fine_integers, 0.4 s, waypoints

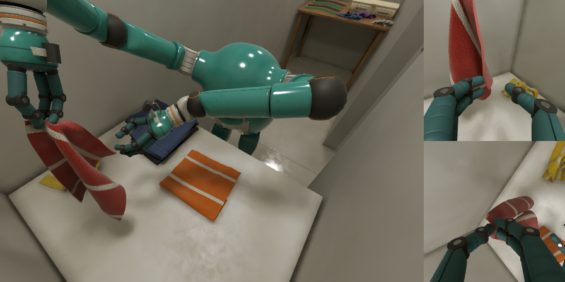R 673 -195 1235, 52 18 -84, -73 -41 -54, 0, tips 0 -8 146, 12 7 146, -12 8 146. L 569 -160 1080, 70 -66 -29, -69 -73 0, 36, tips 0 27 145, 12 -26 146, -12 -26 147. Base. Camera 778 203 1490, -59 -26 -76, -43 90 2
67266,-19475,123544,-22694,13647,-5023,0,0,-765,14553,1152,700,14602,-1152,822,14631,56865,-16007,107979,20622,-8219,15367,3571,0,2701,14547,1151,-2571,14641,-1151,-2589,14658,0,0,0

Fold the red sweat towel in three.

67260,-19474,123558,-22690,13647,-5022,0,0,2111,12736,1152,-1399,13485,-1151,-1293,13556,57411,-15862,107779,20621,-8219,15367,3534,0,2710,14544,1151,-2579,14635,-1152,-2615,14651,-1,-1,0
